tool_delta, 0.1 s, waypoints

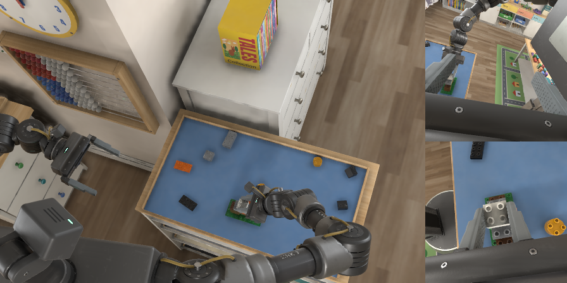R -123 1504 449, -63 74 23, 34 0 94, 31. L -446 1088 429, 87 28 -41, -40 -11 -91, 110. Camera 1615, -13 90 41, 99 15 0

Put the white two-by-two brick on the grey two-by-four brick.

R495500502500500500470 L500500500500500500500
